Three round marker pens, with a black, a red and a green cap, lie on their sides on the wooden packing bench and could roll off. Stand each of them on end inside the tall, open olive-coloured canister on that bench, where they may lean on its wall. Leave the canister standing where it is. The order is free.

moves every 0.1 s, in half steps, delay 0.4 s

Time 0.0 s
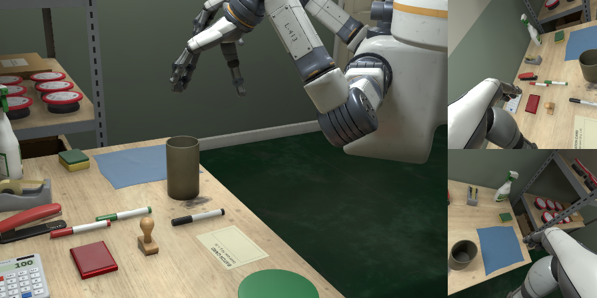C523 R497553573500600500405500532096t515488623i521606624m504606625r487607622l472604602e554526621 L495557480499600500594501467096t515512623i521394624m504394625r487393622l472396602e552562450

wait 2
L496504500
L492508501498502502500
L488514502496504503500
L481518504496504503500
L477524503494506503500
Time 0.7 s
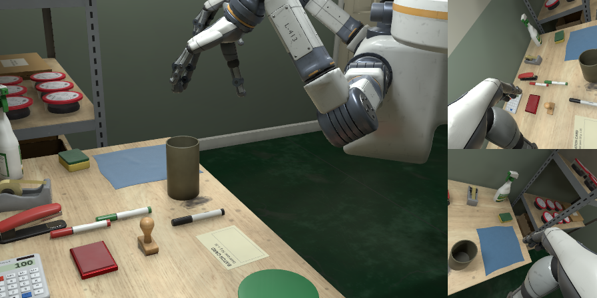C523 R497553573500600500405500532096t515488623i521606624m504606625r487607622l472604602e554526621 L495558480499600500594501467096t515512623i521394624m504394625r487393622l472396602e552563450

Re500500500 L473530505493508505500e494516503
L469534508491510507500e489520505
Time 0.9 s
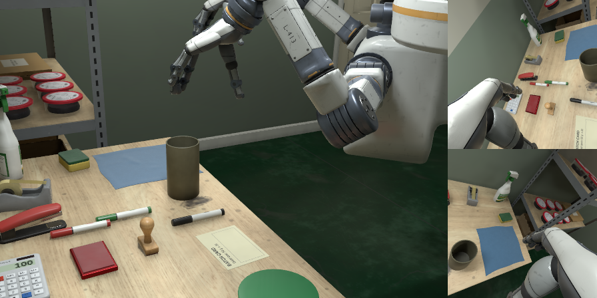C523 R497553573500600500405500532096t515488623i521606624m504606625r487607622l472604602e554526621 L493559480498600498594501466096t515512623i521394624m504394625r487393622l472396602e552563450

L466536514491512509500e494518503
L466540518489514509500e491518505
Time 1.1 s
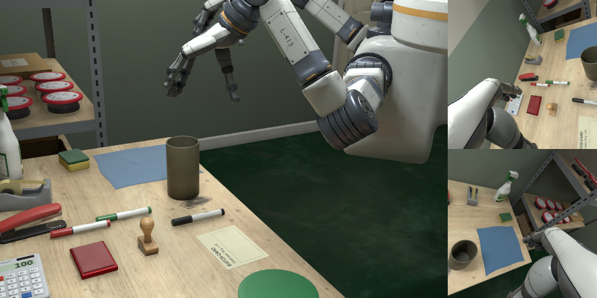C523 R497553573500600500405500532096t515488623i521606624m504606625r487607622l472604602e554526621 L491561481497600496593501464096t515512623i521394624m504394625r487393622l472396602e552564450

L463544522487516508500e491520505
L460544527487518510500e489520507
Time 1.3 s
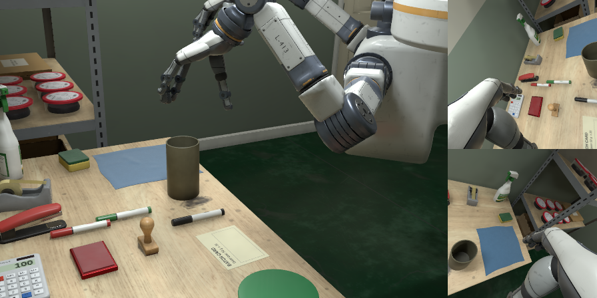C523 R497553573500600500405500532096t515488623i521606624m504606625r487607622l472604602e555526621 L487565481494600492592502461096t515512623i521394624m504394625r487393622l472396602e551566451

L462548533487522510500e487526508
L463544540486524512500e485526510
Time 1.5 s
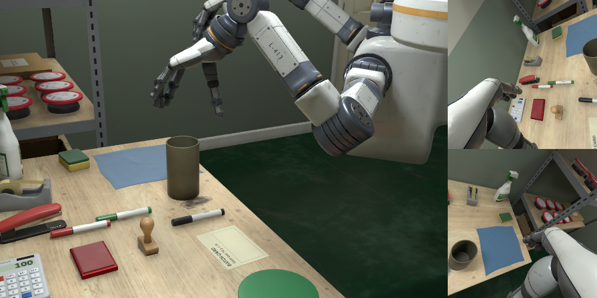C523 R497553573500600500405500532096t515488623i521606624m504606625r487607622l472604602e555526621 L483570483491599489590503456096t515512623i521394624m504394625r487393622l472396602e551568451

L466544544484526512500e480522512
L468542548484526514500e482520512
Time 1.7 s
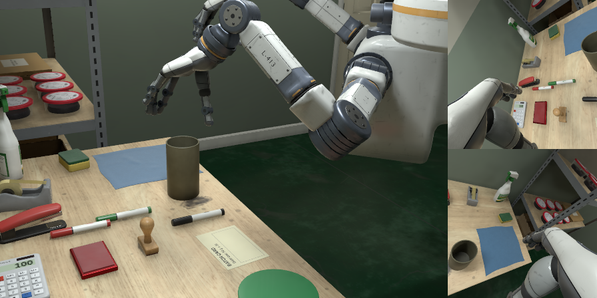C523 R497553573500600500405500532096t515488623i521606624m504606625r487607622l472604602e554525621 L479575485487598484586504450096t515512623i521394624m504394625r487393622l472396602e549570452

L471538553486526514500e482514512
L475534555486528514500e482512512
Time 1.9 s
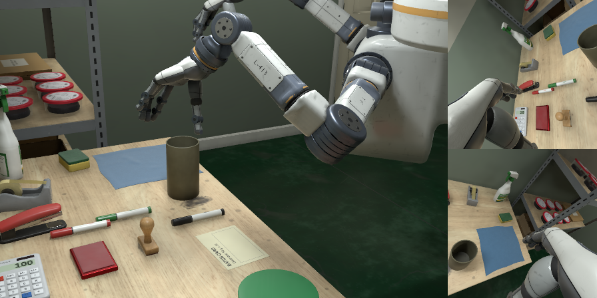C523 R497553573500600500405500532096t515488623i521606624m504606625r487607622l472604602e554525621 L474579489481596481582504442096t515512623i521394624m504394625r487393622l472396602e548572453

L477532554486528512500e480512514
L481528552486526512500e482506512
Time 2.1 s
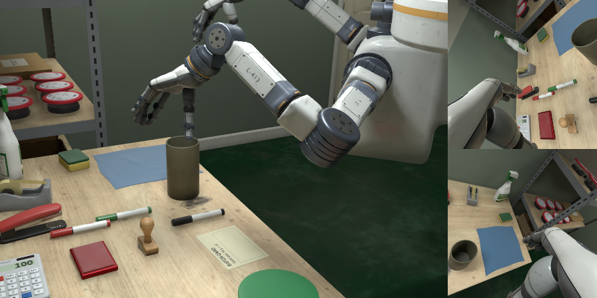C523 R497553573501600500405500532096t515488623i521606624m504606625r487607622l472604602e555526621 L471584494474594476575504434096t515512623i521394624m504394625r487393622l472396602e546574454

L488524551488524513500e487508510
L490520547490524513500e489506509
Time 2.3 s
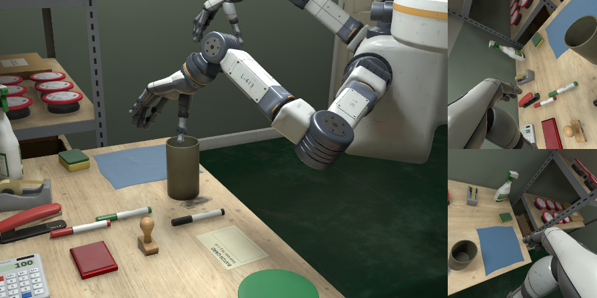C523 R497553573500600500405500532096t515488623i521606624m504606625r487607622l472604602e555526621 L468588500467591474568504427096t515512623i521394624m504394625r487393622l472396602e543575456

L493518541493520511500e489502509
L496514534493516509500e491500507
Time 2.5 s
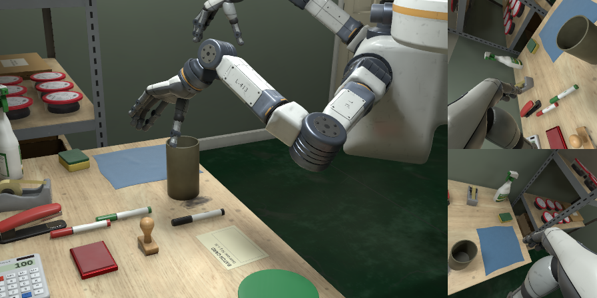C523 R497553573500600500405500532096t515488623i521606624m504606625r487607622l472604602e555526621 L465591505461588473560502420096t515512623i521394624m504394625r487393622l472396602e541576457

L497510526495512505500e491500507
L498506518498510504500e496500503
